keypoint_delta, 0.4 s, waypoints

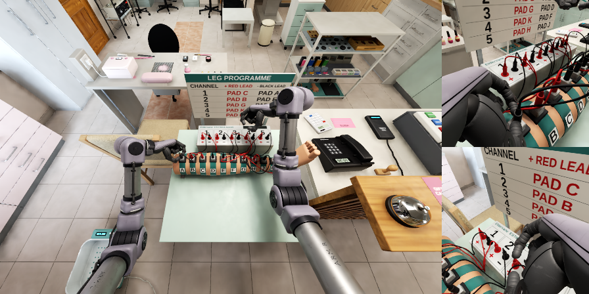R 107 503 387, -46 80 -38, -43 17 88, 8, tips 16 30 109, 22 63 109, 5 43 74, -11 40 66, -27 38 60. L -179 611 298, 52 80 -31, -44 -6 -90, 1, tips 16 -35 108, 22 -56 109, 5 -45 63, -12 -43 55, -28 -41 51. Base. Head 0 60. Camera 1571, 0 87 50, 100 0 0

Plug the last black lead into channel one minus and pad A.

R534489462486499512492499515t500500500i500501500m500500500r500500500l500500500 L501499498498499494502500502t500502500i500499500m500500500r500500500l500500500 B500500500 E501500
